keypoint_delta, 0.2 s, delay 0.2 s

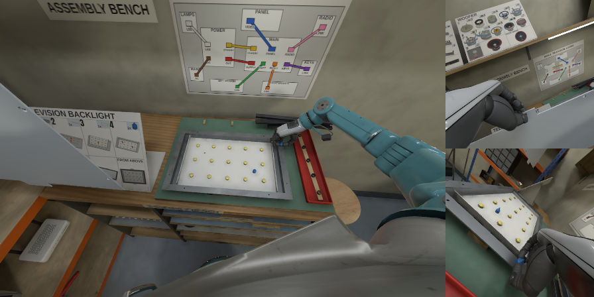R 246 566 459, -6 100 0, -100 -6 8, 3, tips 18 33 106, 19 57 108, 7 44 72. L -449 51 175, 40 91 13, 0 15 -99, 0, tips 14 -42 124, 20 -53 125, 3 -54 125. Base. Head -20 52. Camera 612, 0 79 62, 100 0 0

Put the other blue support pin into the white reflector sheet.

R499485500496500501505501501t501507497i501493496m500500495 L500499500t504475488i499519490m501507496 B500500500 E501500
